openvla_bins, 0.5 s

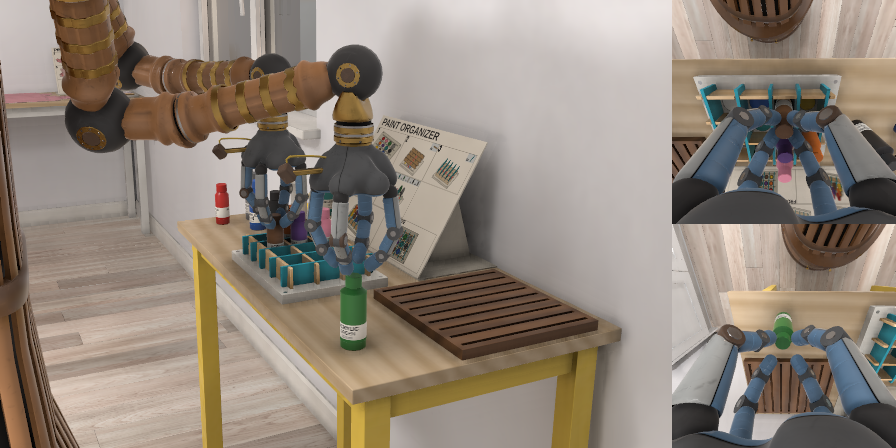R 26 52 1212, 0 96 27, 33 -25 91, 37, tips 0 -29 179, 28 0 179, 0 28 179, -28 0 179. L -123 -12 1566, 0 96 27, -94 -9 32, 20, tips 0 20 178, 19 0 179, 0 -20 179, -20 0 179. Base. Camera 1351, 0 -96 -27

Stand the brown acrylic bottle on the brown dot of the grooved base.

128 128 128 128 128 128 49 128 128 128 128 128 128 128 128 128 128 128 128 128 122 126 128 128 128 39 128 143 134 148 127 136 128 107 137 108 129 136 128 128 128
